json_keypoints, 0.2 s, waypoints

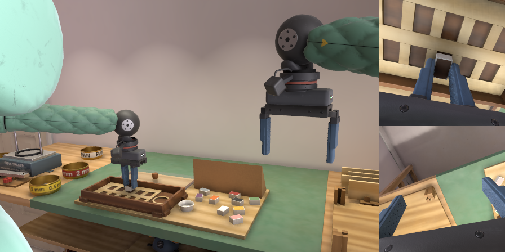R 604 -146 266, 0 0 -100, 0 100 0, 110. L 728 425 49, 0 0 -100, -15 99 0, 21. Camera 6 -296 437, 82 54 -19, 55 -84 -3
{"right": {"points": [604.7, -146.0, 386.2, 604.4, -211.3, 266.3, 604.4, -81.3, 266.0]}, "left": {"points": [728.2, 425.2, 169.4, 725.0, 445.3, 49.4, 731.1, 404.5, 49.5]}}

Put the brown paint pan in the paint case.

{"right": {"points": [604.4, -146.0, 386.3, 604.2, -211.1, 266.4, 604.2, -81.1, 266.2]}, "left": {"points": [727.6, 425.4, 169.0, 725.2, 443.0, 49.0, 730.3, 407.6, 49.1]}}
